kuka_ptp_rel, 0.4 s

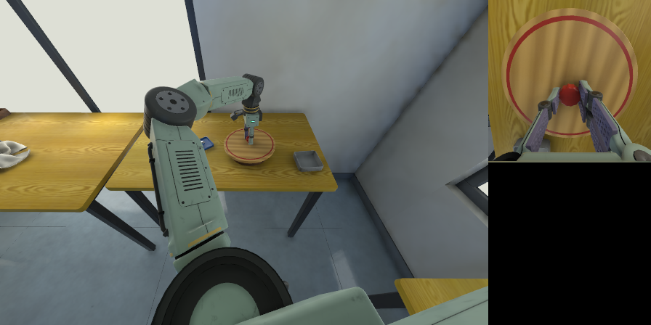R joints -15 112 111 73 63 78 -135, 814 -195 89, 0 0 -100, 100 -9 0, 31. Torso joints 593. Base. Camera 233 -19 582, 65 -17 -74, -24 -97 0

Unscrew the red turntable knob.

PTP_REL {A1 0.67, A2 1.29, A3 2.17, A4 -0.17, A5 -2.08, A6 -1.16, A7 -19.32}
GRIP(44.1)
